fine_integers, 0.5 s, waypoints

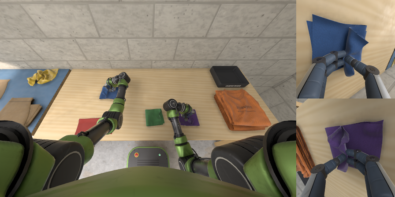R 403 -318 42, -1 -50 -86, 1 86 -50, 0, tips 0 -7 142, 12 9 145, -12 8 144. L 654 357 43, 3 50 -87, 6 86 50, 0, tips 0 6 142, 12 -8 144, -12 -7 145. Base. Head 0 58. Camera 103 0 771, 53 0 -85, 0 -100 0
40313,-31763,4231,-192,-30293,8208,0,0,-723,14249,1152,879,14474,-1151,764,14443,65359,35739,4255,970,30207,8099,0,0,555,14214,1151,-753,14428,-1152,-730,14459,0,0,0,1,10114

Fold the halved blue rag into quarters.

40305,-31193,3524,-174,-30245,8348,0,0,994,13331,1152,-621,13765,-1151,-566,13835,65330,35227,3581,960,30118,8300,0,0,-1084,13287,1152,506,13847,-1151,670,13784,9,21,0,4,10116
